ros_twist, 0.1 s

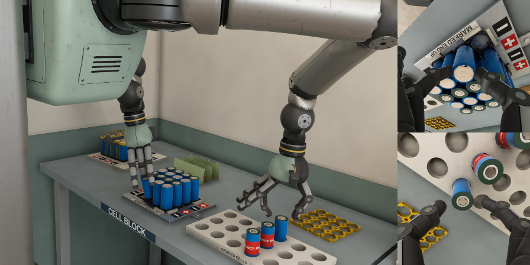R 462 -269 91, -3 3 -100, -64 76 5, 46, tips 0 -33 145, 23 103 129, 0 31 146, -23 103 129. L 377 130 98, 12 -18 -98, 71 70 -4, 25, tips 0 22 145, 23 -80 145, 0 -21 146, -23 -80 145. Base. Camera -371 -715 511, 73 64 -25, 67 -74 5

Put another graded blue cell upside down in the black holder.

right_twist: {linear: {x: 0.000, y: 0.000, z: 0.000}, angular: {x: 0.00, y: 0.00, z: 0.00}}
right_gripper: {position: 0.047}
right_thumb: {thumb_x: 0.000, thumb_y: 0.000, thumb_z: 0.000}
right_index: {index_x: 0.000, index_y: 0.000, index_z: 0.000}
right_middle: {middle_x: 0.000, middle_y: 0.000, middle_z: 0.000}
right_ring: {ring_x: 0.000, ring_y: 0.000, ring_z: 0.000}
left_twist: {linear: {x: 0.021, y: -0.033, z: -0.022}, angular: {x: 0.10, y: 0.07, z: 0.00}}
left_gripper: {position: 0.011}
left_thumb: {thumb_x: 0.000, thumb_y: 0.000, thumb_z: 0.000}
left_index: {index_x: 0.000, index_y: 0.000, index_z: 0.000}
left_middle: {middle_x: 0.000, middle_y: 0.000, middle_z: 0.000}
left_ring: {ring_x: 0.000, ring_y: 0.000, ring_z: 0.000}
cmd_vel: {linear: {x: 0.000, y: 0.000}, angular: {z: 0.00}}
